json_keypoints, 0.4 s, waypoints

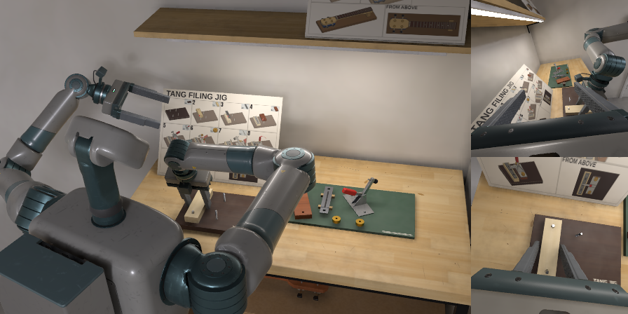R 553 177 41, 35 10 -93, 28 -96 0, 54. L 609 326 304, 42 -84 -34, -90 -42 -8, 128. Base. Camera -518 -696 1114, 69 47 -55, 53 -85 -6
{"right": {"points": [511.1, 164.4, 153.1, 542.5, 212.1, 41.3, 563.4, 141.1, 41.4]}, "left": {"points": [558.2, 426.8, 344.1, 542.4, 294.6, 297.8, 675.9, 357.4, 309.3]}, "base": [0.0, 0.0, 0.000]}

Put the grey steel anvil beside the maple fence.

{"right": {"points": [529.1, 136.4, 218.2, 560.6, 184.3, 106.4, 581.7, 113.4, 106.5]}, "left": {"points": [558.1, 426.9, 344.2, 542.4, 294.7, 297.8, 675.8, 357.6, 309.6]}, "base": [0.0, -0.3, 0.000]}
